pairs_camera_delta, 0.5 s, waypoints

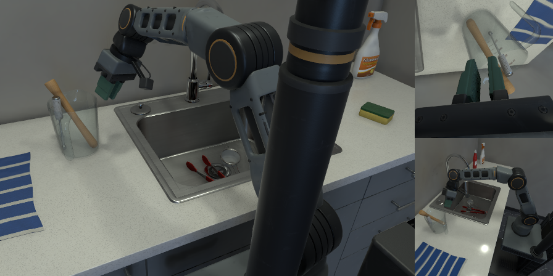R -250 -115 889, -51 76 40, -43 18 -88, 15. Camera 741, 5 -84 -54

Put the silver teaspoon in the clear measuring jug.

position x=+140 y=+31 z=+43 rotation rx=-30.8 ry=+45.8 rz=+27.2 grip=-5
